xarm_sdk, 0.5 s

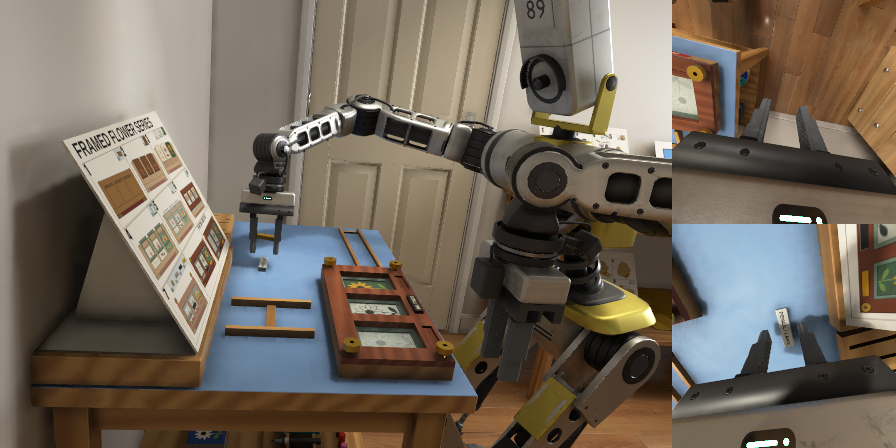R 550 -228 42, 5 17 -98, 96 -28 0, 37. L 416 355 121, 0 0 -100, 24 97 0, 36. Base. Camera 783 739 403, -36 -89 -28, -93 34 10
right.set_servo_cartesian([549.7, -228.0, 42.4, 180.0, -10.0, 73.6])
right.set_gripper_position(284)
left.set_servo_cartesian([415.8, 355.3, 121.4, -180.0, 0.1, 166.2])
left.set_gripper_position(275)
base.move(0.0, 0.0, 0.0)

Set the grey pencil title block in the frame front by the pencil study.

right.set_servo_cartesian([549.8, -228.1, 21.1, 180.0, -10.0, 74.1])
right.set_gripper_position(191)
left.set_servo_cartesian([415.8, 355.2, 121.4, -180.0, 0.1, 166.2])
base.move(0.1, 0.0, 0.0)
